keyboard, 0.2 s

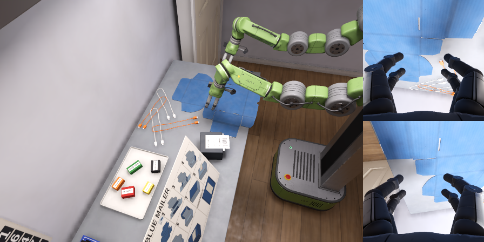R 189 924 1141, -28 96 -3, -34 -12 -93, 80, tips 18 -48 147, 18 48 147, -18 48 147, -18 -48 147. L 83 924 845, -20 96 20, -34 12 -93, 81, tips 18 48 147, 18 -48 147, -18 -48 147, -18 48 147. Base. Camera 1036, -7 79 61, 100 9 0

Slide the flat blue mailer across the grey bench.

R> a1 f2 L> a1 f3
